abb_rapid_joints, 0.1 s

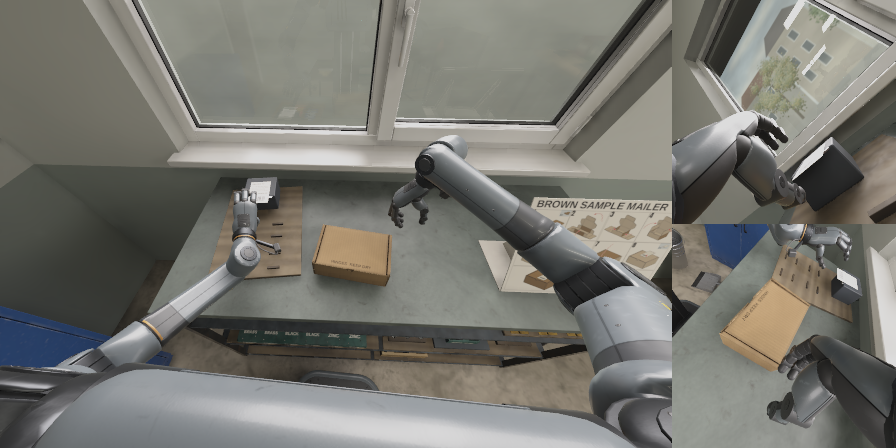R joints 44 45 -42 96 73 -89 -33, 561 -178 1024, -12 -37 -92, 15 91 -39, 44, tips 17 17 123, 26 77 125, 6 77 125, -15 77 121. L joints 1 42 -31 85 -80 -45 121, 612 333 980, 77 30 -57, -57 -9 -82, 68, tips 17 -5 124, 27 -89 125, 6 -89 124, -16 -89 121. Torso joints 796. Base. Head 5 52. Camera 125 6 1544, 61 5 -79, 9 -100 0
T_ROB_R: MoveAbsJ [44.1,45.4,-41.5,95.7,73.1,-88.7,-32.8], vmax, fine, tool0;
T_ROB_R: g_MoveTo 43.8;
T_ROB_R: Set_thumb [16.8,16.6,123.4];
T_ROB_R: Set_index [26.3,76.8,125.0];
T_ROB_R: Set_middle [5.6,76.9,124.7];
T_ROB_R: Set_ring [-15.3,77.3,121.1];
T_ROB_L: MoveAbsJ [0.8,42.3,-31.0,84.9,-80.0,-44.9,121.3], vmax, fine, tool0;
T_ROB_L: g_MoveTo 67.5;
T_ROB_L: Set_thumb [17.4,-5.0,123.9];
T_ROB_L: Set_index [27.4,-89.1,124.7];
T_ROB_L: Set_middle [5.6,-88.8,124.4];
T_ROB_L: Set_ring [-16.4,-89.0,121.1];
Set_torso [796.1];
Set_base [0.0,0.0,0.0];
Set_head [5.1,52.0];

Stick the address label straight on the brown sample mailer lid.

T_ROB_R: MoveAbsJ [44.2,45.3,-41.6,95.5,73.1,-88.7,-33.0], vmax, fine, tool0;
T_ROB_R: g_MoveTo 43.2;
T_ROB_R: Set_index [26.4,76.4,124.5];
T_ROB_R: Set_middle [5.6,77.6,124.9];
T_ROB_R: Set_ring [-15.0,77.7,121.2];
T_ROB_L: MoveAbsJ [3.1,41.3,-31.9,81.1,-81.3,-44.6,123.4], vmax, fine, tool0;
T_ROB_L: g_MoveTo 61.6;
T_ROB_L: Set_thumb [16.4,-10.0,123.9];
T_ROB_L: Set_index [26.4,-83.1,124.7];
T_ROB_L: Set_middle [5.6,-82.8,124.4];
T_ROB_L: Set_ring [-16.4,-84.0,121.1];
